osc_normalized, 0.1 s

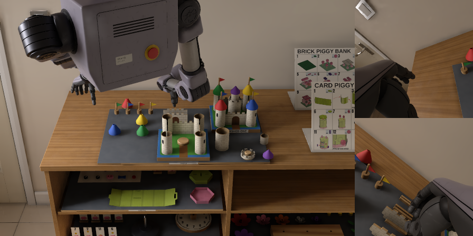R 483 -454 113, 0 1 -100, 87 -49 0, 14, tips 15 32 124, 22 61 125, 5 61 125, -11 40 66, -27 38 59. L 616 -95 184, 0 0 -100, -100 0 0, 96, tips 15 12 123, 26 -105 124, 5 -106 125, -16 -106 122, -40 -102 103. Base. Camera -1261 559 1251, 74 -43 -52, -51 -86 -1

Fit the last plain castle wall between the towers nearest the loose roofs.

[0.001, 0.001, -0.002, 0.000, 0.000, 0.000, 0.71, 0.000, 0.000, 0.000, 0.000, 0.000, 0.000, 0.000, 0.000, 0.000, 0.000, 0.000, 0.000, 0.000, 0.000, 0.000, 0.000, 0.000, 0.000, 0.000, 0.000, 0.000, -1.00, 0.000, 0.000, 0.000, 0.000, 0.000, 0.000, 0.000, 0.000, 0.000, 0.000, 0.000, 0.000, 0.000, 0.000, 0.000, 0.000, 0.000, 0.000]
